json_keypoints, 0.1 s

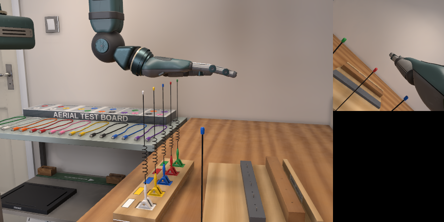R 173 -519 219, 9 -46 -88, 16 -87 47, 30, tips 55 104 75, 27 143 97, 4 153 102. Base. Camera -522 -756 342, 90 40 -19, 40 -92 -1
{"arm": {"points": [162.6, -463.5, 325.2, 169.3, -497.7, 207.7, 177.3, -540.7, 231.1], "thumb": [55.4, 103.8, 74.8], "index": [26.9, 143.5, 96.7], "middle": [4.4, 153.3, 102.0]}, "base": [0.0, 0.0, 0.000]}

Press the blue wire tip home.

{"arm": {"points": [160.0, -463.7, 324.8, 166.6, -497.9, 207.3, 174.4, -541.2, 231.1], "thumb": [55.5, 104.2, 75.0], "index": [27.2, 143.3, 96.8], "middle": [4.3, 153.2, 101.9]}}
